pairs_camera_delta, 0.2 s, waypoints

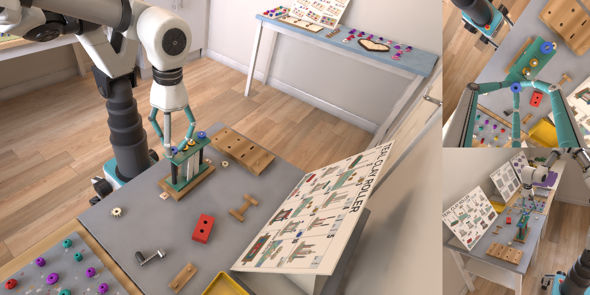R -126 6 658, -8 72 69, 85 41 -33, 21, tips 0 -18 199, 14 8 200, -14 8 200. Base. Camera 637, 10 -72 -69

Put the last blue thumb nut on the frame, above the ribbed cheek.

position x=-1 y=+2 z=+3 rotation rx=-0.1 ry=+0.0 rz=-0.1 grip=-15 thumb thumb_x=+0 thumb_y=+4 thumb_z=-1 index index_x=-8 index_y=-4 index_z=-2 middle middle_x=+7 middle_y=-3 middle_z=-2 | base forward=+0 left=+0 turn_left=+0.0
